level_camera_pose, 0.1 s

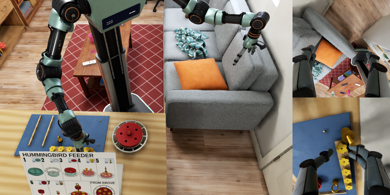R -357 1057 449, 0 100 0, -16 0 -99, 38, tips 0 -28 145, 12 27 146, -12 27 147. L 537 837 899, 0 100 0, -79 0 -61, 126, tips 0 75 145, 12 -74 147, -12 -74 147. Base. Camera 1111, -2 80 60, 100 3 0
R411764362500600500484500401038t500500500i500500500m500500500 L634709475500600500421500439126t500500500i500500500m500500500 B500500500

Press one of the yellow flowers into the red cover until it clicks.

R411767362500600500484500401038i500499500
